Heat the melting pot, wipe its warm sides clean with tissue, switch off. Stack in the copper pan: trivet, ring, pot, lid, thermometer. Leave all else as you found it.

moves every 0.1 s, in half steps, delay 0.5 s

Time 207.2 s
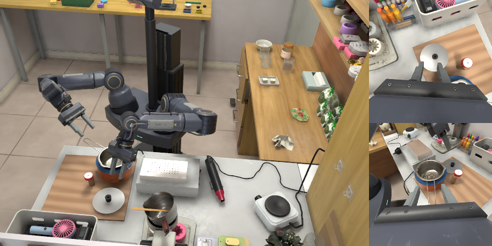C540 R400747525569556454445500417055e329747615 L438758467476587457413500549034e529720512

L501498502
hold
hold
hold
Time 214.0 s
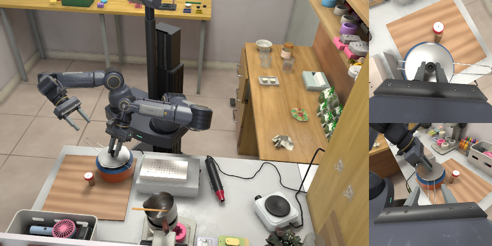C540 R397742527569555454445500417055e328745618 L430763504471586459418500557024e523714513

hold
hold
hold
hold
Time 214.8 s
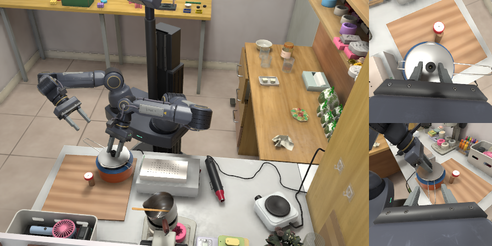C540 R397742527569555454445500417055e328745618 L430763504472586458417500556046e523714513

L494470495
L485466486500502500500
L474466472
L460472460e461506485
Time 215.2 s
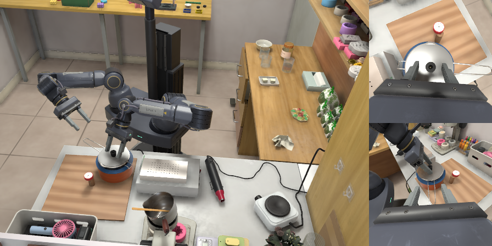C540 R397742527569556454445500417055e328745618 L430762504472586458417500556058e523714513

L446482448500502500500e448516477
L443492445e445516477
L449496449e448514481
L461500462
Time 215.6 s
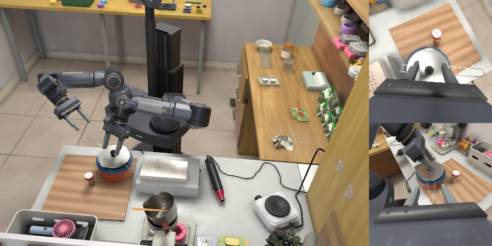C540 R397742527569556454445500417055e328745618 L427756501471586459418500557058e522712513

L472500473
L485498486
L496498495
hold
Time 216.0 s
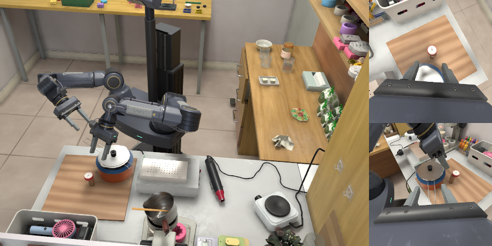C540 R397742527569556454445500417055e328745617 L416753490471587459418500558058e511714509

hold
hold
L498512497
L493526490
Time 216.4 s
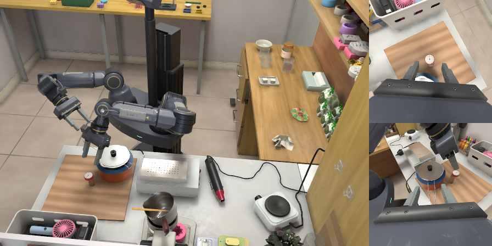C540 R397742527569556454445500417055e328745618 L410753485471587459418500558058e505715508

L488544481e489530486
L488554477e487536482
L490558480e491534484
L493550488e494528489
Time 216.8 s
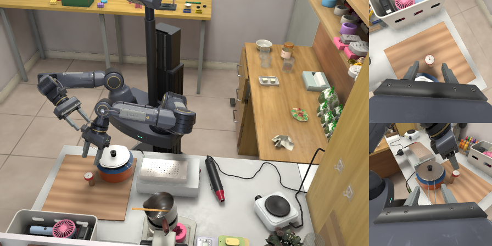C540 R397742527569555454445500417055e328745618 L410753485471586459418500558058e505715508

L496542495
L499530498
L500522500
L500514500
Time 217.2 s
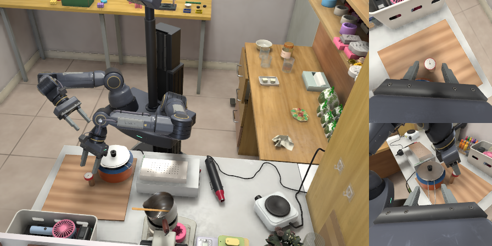C540 R397742527569555454445500417055e328745618 L408764480471587459418500558058e503721505

hold
L501500502
hold
hold
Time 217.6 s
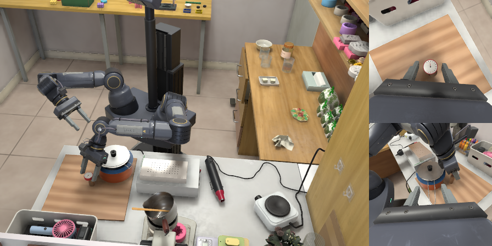C540 R397742527569555454445500417055e328745618 L407772479471586459418500558058e502725503

L501498502500500500474
hold
hold
hold
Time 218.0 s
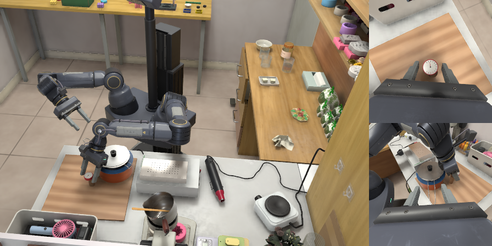C540 R397742527569555454445500417055e328745618 L407774479471586459418500558058e502726503

hold
hold
hold
hold
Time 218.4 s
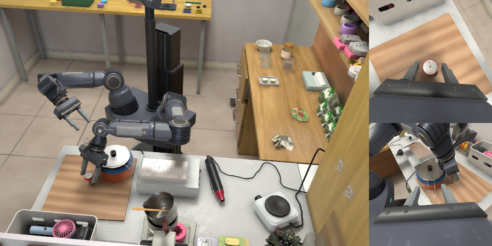C540 R397742527569555454445500417055e328745618 L407774479471586459418500558058e502726503

L501498502500500500496
hold
hold
L501494502
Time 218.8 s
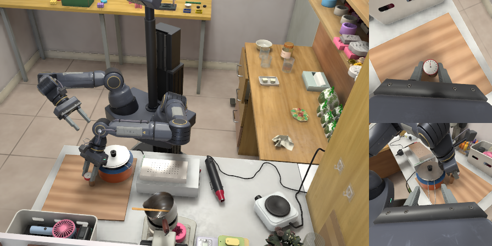C540 R397742527569555454445500417055e328745618 L407774479471586459418500558036e502726503

L501484502
L501468502
L501454502e496484505
L501434502e495480506
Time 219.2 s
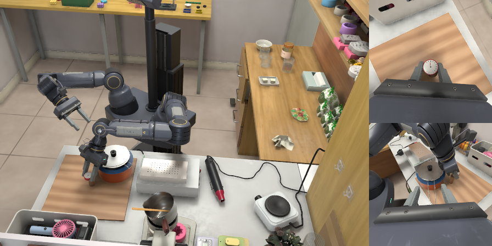C540 R397742527569555454445500417055e328745618 L407774479471587459418500558036e502726503

L501420502e493470510
L502410503e491464514
L505410506e492462516
L515422516e502466516
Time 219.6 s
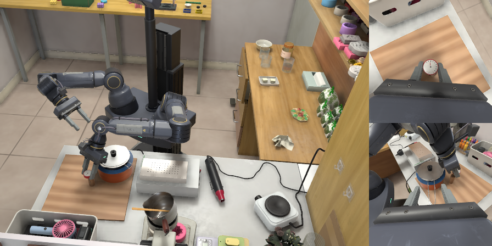C540 R397742527569555454445500417055e328745618 L407769479471587459418500558036e502724504

L526438528
L540458543
L552474556
L559490565500498500500e556482521
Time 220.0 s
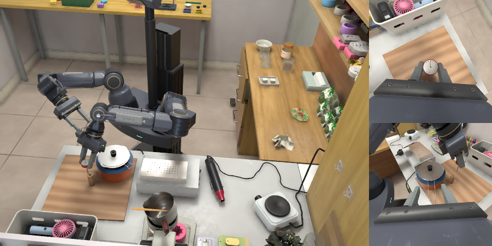C540 R397742527569555454445500417055e328745618 L407752479471587459418500558036e501718506

L562498569e557490519
L556502561
L546504551
L533504537
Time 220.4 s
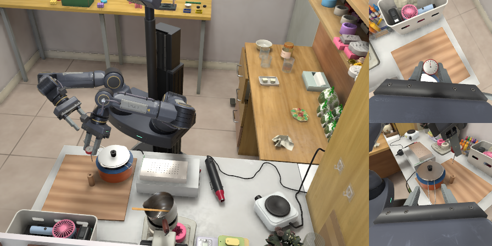C540 R397742527570555454445500417055e328745618 L413740486471586459418500558036e505710510

L521502524
L510502513
hold
hold
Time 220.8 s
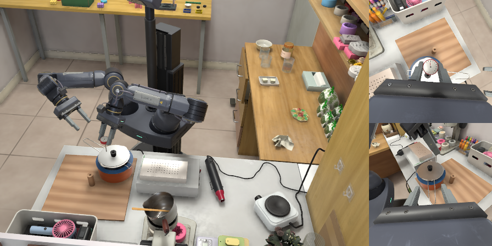C540 R397742527570555454445500417055e328745618 L426740500471586458418500557036e517707515

L503506500
L503516500
L501530502e500516490
L501538502e499520488
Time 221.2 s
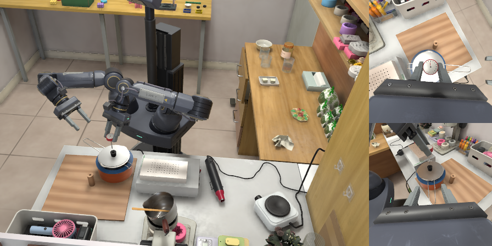C540 R397742527569555454445500417055e328745618 L429740504471586459418500557036e522705518

L503542500e500518490
L501544502e500516490
L501542502e500516490
R501500502 L502540503502500499500e498516491
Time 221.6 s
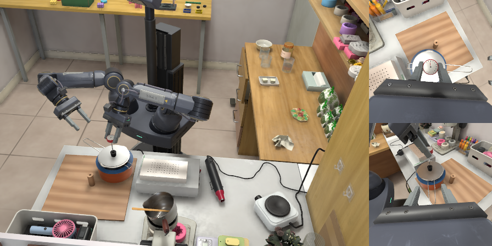C540 R397742527569555454445500417055e328745618 L430743504471586459418500557036e523706517

L501532502
L501524502500500500500
L501514502
L501508502
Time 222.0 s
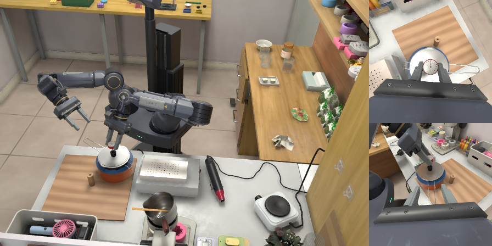C540 R397742527569556454445500417055e328745618 L430753504471586459418500557036e523710515

hold
hold
hold
L501498502500500500522
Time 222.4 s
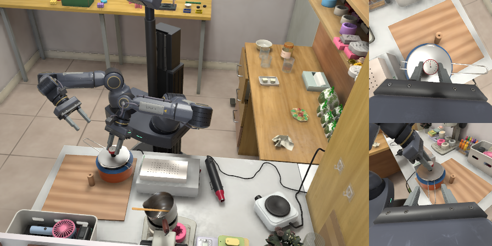C540 R397742527569556454445500417055e328745617 L430759504472587459418500557036e523713514

hold
hold
hold
hold
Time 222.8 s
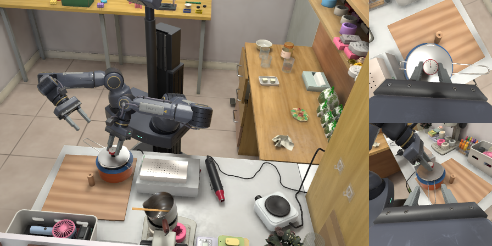C540 R397742527569556454445500417055e328745617 L430760504472587459418500557036e523713513

hold
hold
hold
L502496503
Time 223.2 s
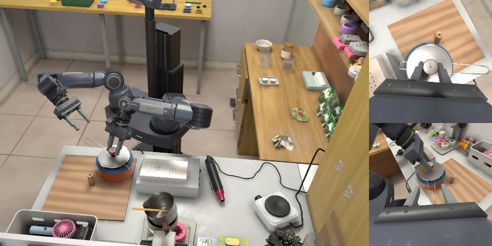C540 R397742527569556454445500417055e328745617 L430760504472587459418500557043e523713514

L502490503
L503478508
L506466511
L510452513e506484511
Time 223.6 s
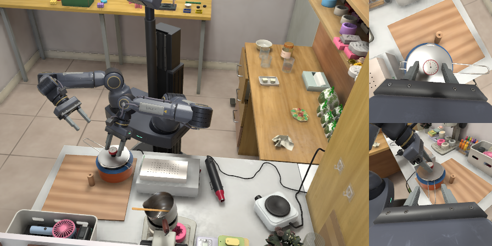C540 R397742527569555454445500417055e328745617 L430760504472587459418500557058e523713514

L513440518e505480514
L515428524e507474520
L519422528e508470524
L520424527e506472525
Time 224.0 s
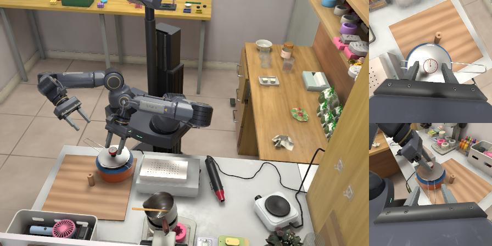C540 R397742527569555454445500417055e328745617 L430757505472587459418500557058e523712514

L518432524e503476520
L513448520e501482514
L509464516e500488510
L507480510
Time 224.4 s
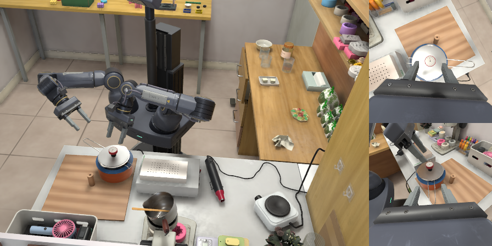C540 R397742527569555454445500417055e328745618 L433743509472587459418500557058e525707518

hold
hold
hold
hold
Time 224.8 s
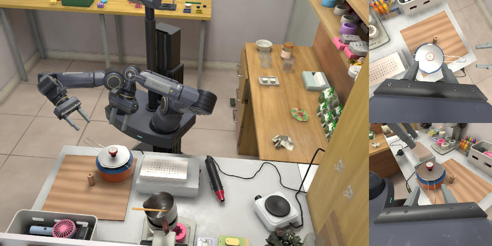C540 R397742527569555454445500417055e328745617 L436730514472587459418500557058e526702522

hold
L502498499
hold
L501500502
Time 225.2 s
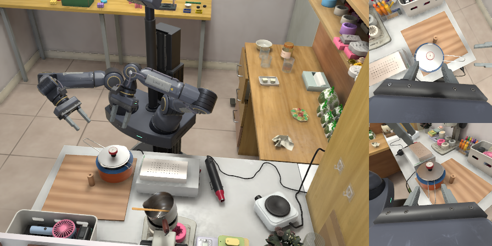C540 R397742527569555454445500417055e328745617 L437729514472587459418500557058e526701523

hold
hold
L501498502
hold
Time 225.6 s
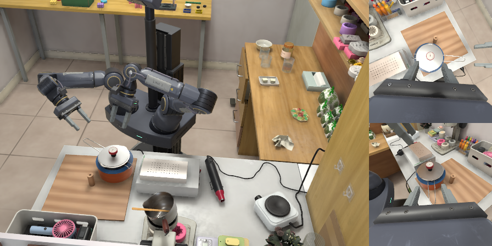C540 R397742527569556454445500417055e328745617 L437728514472587459418500557058e526701523

hold
hold
hold
hold
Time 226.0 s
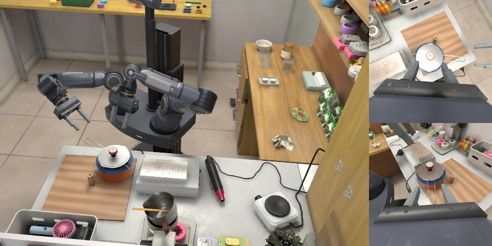C540 R397742527569556454445500417055e328745617 L437729514472587459418500557058e527701523

hold
hold
hold
hold
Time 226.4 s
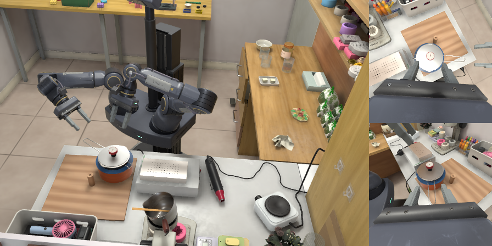C540 R397742527569555454445500417055e328745617 L437729514472587459418500557058e527701523

hold
hold
hold
hold
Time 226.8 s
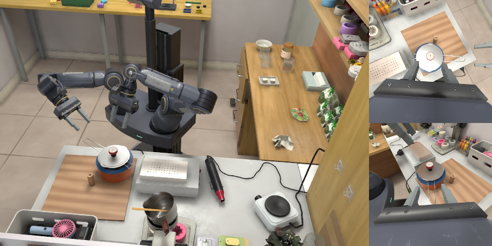C540 R397742527569555454445500417055e328745617 L437729514472587459418500557058e527701523

hold
hold
hold
hold
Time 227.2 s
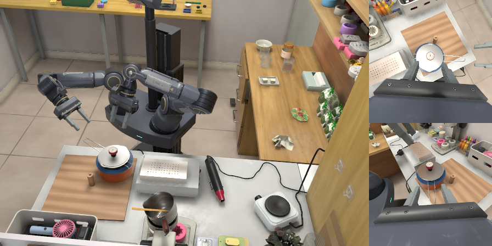C540 R397742527569555454445500417055e328745617 L437729514472587459418500557058e527701523

done
